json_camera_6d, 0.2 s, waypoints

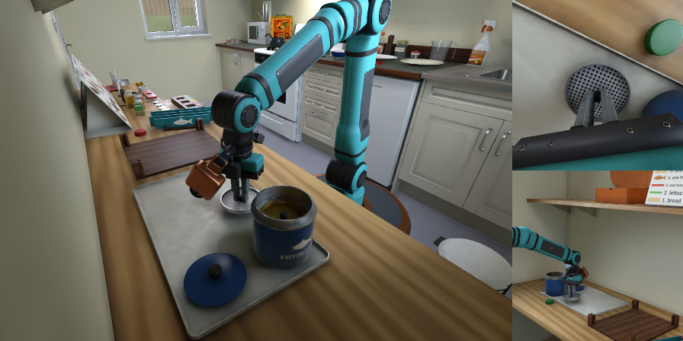R -39 67 675, 2 86 50, 93 16 -32, 13. Camera 440, -2 -86 -51
{"arm": {"position": [-0.039, 0.067, 0.675], "rotation": [0.355, -0.476, 0.805, 0.935, 0.161, -0.316], "gripper": 0.013}}

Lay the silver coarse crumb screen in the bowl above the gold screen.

{"arm": {"position": [-0.039, 0.020, 0.645], "rotation": [0.339, -0.479, 0.810, 0.941, 0.153, -0.303], "gripper": 0.000}}
